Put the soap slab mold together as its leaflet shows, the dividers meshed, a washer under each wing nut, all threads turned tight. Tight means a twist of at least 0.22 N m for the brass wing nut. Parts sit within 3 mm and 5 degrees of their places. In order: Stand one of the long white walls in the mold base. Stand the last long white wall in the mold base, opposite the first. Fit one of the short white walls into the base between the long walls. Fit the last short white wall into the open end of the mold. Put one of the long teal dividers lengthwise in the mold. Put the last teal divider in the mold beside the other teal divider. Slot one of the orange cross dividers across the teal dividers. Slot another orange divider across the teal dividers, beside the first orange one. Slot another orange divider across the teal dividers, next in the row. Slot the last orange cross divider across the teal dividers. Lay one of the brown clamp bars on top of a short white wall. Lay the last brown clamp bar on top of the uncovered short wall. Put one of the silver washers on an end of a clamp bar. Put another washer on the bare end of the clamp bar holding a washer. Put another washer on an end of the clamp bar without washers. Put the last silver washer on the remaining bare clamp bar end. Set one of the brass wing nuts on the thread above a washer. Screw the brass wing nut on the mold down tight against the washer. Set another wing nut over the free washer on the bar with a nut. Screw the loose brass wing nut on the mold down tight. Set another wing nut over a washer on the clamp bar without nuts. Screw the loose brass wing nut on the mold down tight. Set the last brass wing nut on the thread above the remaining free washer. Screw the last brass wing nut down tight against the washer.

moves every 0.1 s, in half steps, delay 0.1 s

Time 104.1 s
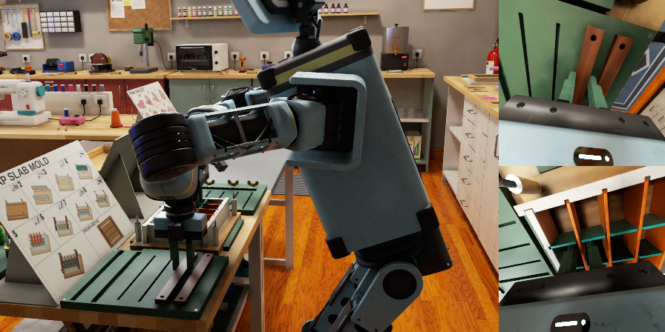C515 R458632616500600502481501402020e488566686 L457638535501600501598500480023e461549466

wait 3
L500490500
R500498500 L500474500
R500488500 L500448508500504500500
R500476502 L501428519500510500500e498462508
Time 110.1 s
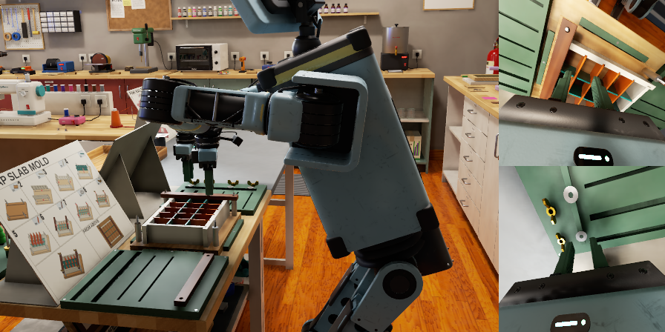C515 R443632695501600501482501402029e517559712 L468616611501600500506500400038e450542541

L498500401500452498500
L499500395500450500500
L500500393498448500500e496484402
L499500395498448500500e502484402
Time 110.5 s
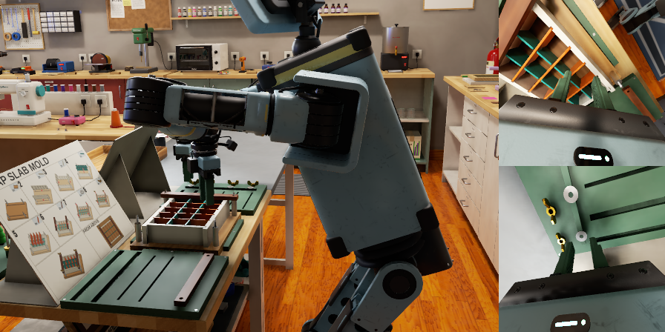C515 R443632695501600501482501402029e517559712 L468617588501600501542500409038e446539521

L499500395498450500500e509490399
L499500395498450500500e516494395
L498498394500450500500e526496389
L498502394500450500500e534500387
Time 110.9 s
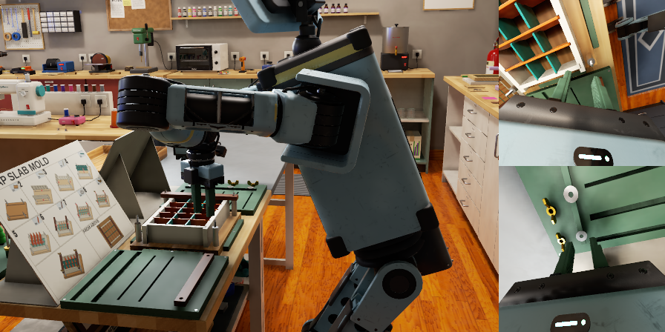C515 R443632695501600501482501402029e517559712 L468616565501600501573500432038e448536498

L499502399498450500500
L499504405498454500500
L501520414498460500500
L500534424498464500500
